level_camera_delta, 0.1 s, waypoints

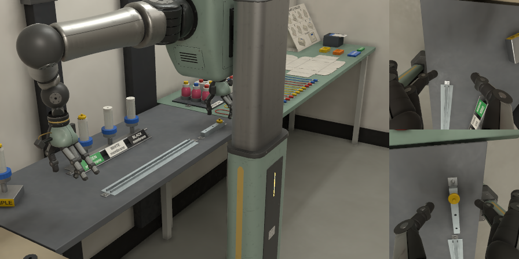R 99 744 2015, 2 100 -1, 84 -2 -54, 81, tips 0 -50 145, 23 103 129, 0 49 147, -23 103 129. L -388 668 1336, 2 100 -2, -84 3 54, 66, tips 0 43 145, 23 -102 129, 0 -41 146, -23 -103 129. Base. Camera 806, 0 38 93, 100 1 0

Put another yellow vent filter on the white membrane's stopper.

R500521500500500500477t500511500i500501500m500487500r500499500 L500500500500500500500t500500500i500500500m500500500r500501500 B499500500
